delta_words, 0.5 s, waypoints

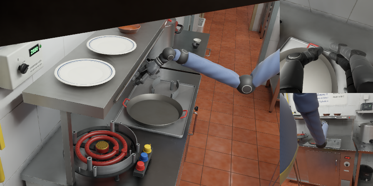R 23 911 1660, -70 71 -4, -5 0 100, 16, tips 0 -20 177, 15 18 178, -15 18 178. Base. Camera 1070, 3 51 86, 100 -5 0

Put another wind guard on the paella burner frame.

R left 1 up 1 near 1 tipaway 0 close 1t500500500i500500500m500500500 B502500478
